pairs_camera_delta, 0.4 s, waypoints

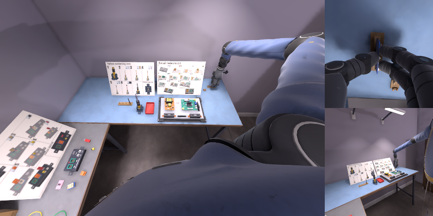R 509 -238 1094, 0 59 81, -2 81 -59, 0, tips 0 -11 176, 15 9 176, -15 10 177. Base. Head -22 54. Camera 1571, 0 -58 -81

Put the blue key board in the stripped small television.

position x=+0 y=-5 z=-4 rotation rx=+0.1 ry=+0.1 rz=+0.1 thumb thumb_x=+0 thumb_y=+26 thumb_z=-15 index index_x=+0 index_y=-18 index_z=-9 middle middle_x=+0 middle_y=-21 middle_z=-10 | base forward=+0 left=+0 turn_left=+0.0
